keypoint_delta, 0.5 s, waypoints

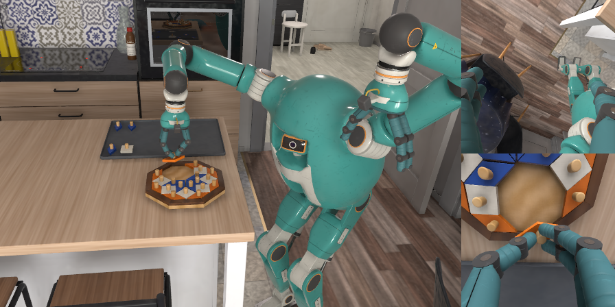R -160 623 1137, -5 100 -1, -97 -5 -25, 3, tips 0 -10 146, 12 9 147, -12 11 147. L 312 381 738, 0 100 0, -58 0 81, 126, tips 0 75 145, 12 -74 147, -12 -74 147. Base. Camera 702, 2 48 88, 100 -3 0

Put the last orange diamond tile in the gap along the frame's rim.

R501504501496499497505500499t500504498i500498499m500496499 L500500500 B500500500
